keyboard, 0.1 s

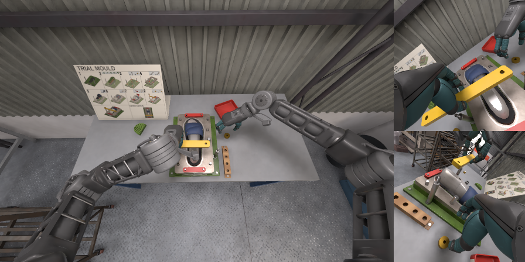R 155 588 305, 1 100 0, -100 0 -9, 61, tips 14 9 124, 24 85 125, 7 85 125, -10 40 66. L -72 502 199, 0 100 -1, 2 -1 -100, 22, tips 15 -27 124, 24 -64 126, 6 -65 125, -10 -42 56. Base. Head 0 63. Camera 674, 0 89 45, 100 0 0

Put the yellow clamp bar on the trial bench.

R> a17 r10 s6 z4 L> a24 f1 w4 x15 thumb -1 0 0 index -1 2 -1 ring 0 -1 0
